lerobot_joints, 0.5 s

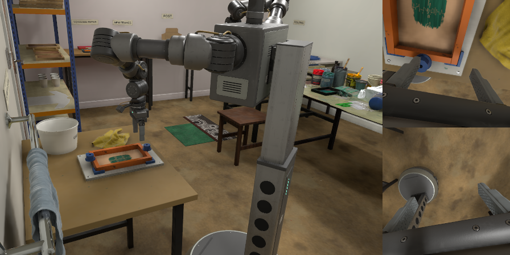R joints -5 118 9 132 -73 22 139, 326 -481 341, 0 0 -100, 0 -100 0, 110. L joints 92 22 -121 107 -60 -6 -133, 463 181 92, -1 0 -100, 82 -58 -1, 90. Torso joints 830. Base. Camera -336 1177 643, 44 -82 -37, -87 -49 4
{"right_j1.pos": -5.2, "right_j2.pos": 117.7, "right_j3.pos": 9.3, "right_j4.pos": 131.9, "right_j5.pos": -73.1, "right_j6.pos": 22.4, "right_j7.pos": 138.8, "right_grip.pos": 100, "left_j1.pos": 92.5, "left_j2.pos": 22.5, "left_j3.pos": -121.1, "left_j4.pos": 107.4, "left_j5.pos": -60.4, "left_j6.pos": -5.8, "left_j7.pos": -132.7, "left_grip.pos": 82, "t1.pos": 830.3, "forward.pos": 0.0, "left.pos": 0.0, "turn_left.pos": 0.0}

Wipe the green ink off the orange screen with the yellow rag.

{"right_j1.pos": -5.3, "right_j2.pos": 117.7, "right_j3.pos": 9.3, "right_j4.pos": 131.8, "right_j5.pos": -73.1, "right_j6.pos": 22.4, "right_j7.pos": 138.8, "right_grip.pos": 100, "left_j1.pos": 90.2, "left_j2.pos": 13.9, "left_j3.pos": -118.4, "left_j4.pos": 78.6, "left_j5.pos": -62.5, "left_j6.pos": 6.0, "left_j7.pos": -127.9, "left_grip.pos": 82, "t1.pos": 830.3, "forward.pos": 0.0, "left.pos": 0.0, "turn_left.pos": 0.0}
